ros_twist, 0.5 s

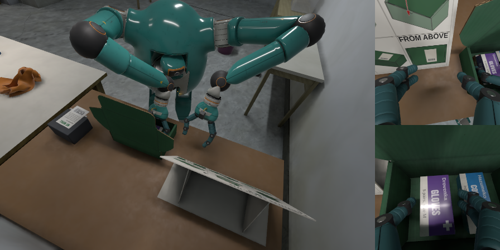R 403 -53 50, 50 -21 -84, -37 -93 1, 82, tips 0 -51 145, 12 47 146, -12 48 147. L 464 131 141, 45 -27 -85, -51 -86 0, 78, tips 0 48 146, 12 -47 147, -12 -47 147. Base. Camera 848 49 702, -62 7 -78, -1 100 9

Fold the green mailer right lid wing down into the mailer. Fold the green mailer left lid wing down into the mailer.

right_twist: {linear: {x: -0.001, y: 0.001, z: 0.051}, angular: {x: 0.00, y: 0.00, z: 0.00}}
right_gripper: {position: 0.081}
right_thumb: {thumb_x: 0.000, thumb_y: 0.000, thumb_z: 0.000}
right_index: {index_x: 0.000, index_y: 0.000, index_z: 0.000}
right_middle: {middle_x: 0.000, middle_y: 0.000, middle_z: 0.000}
left_twist: {linear: {x: 0.000, y: 0.000, z: 0.000}, angular: {x: 0.00, y: 0.00, z: 0.00}}
left_gripper: {position: 0.077}
left_thumb: {thumb_x: 0.000, thumb_y: 0.000, thumb_z: 0.000}
left_index: {index_x: 0.000, index_y: 0.000, index_z: 0.000}
left_middle: {middle_x: 0.000, middle_y: 0.000, middle_z: 0.000}
cmd_vel: {linear: {x: 0.000, y: 0.000}, angular: {z: 0.000}}
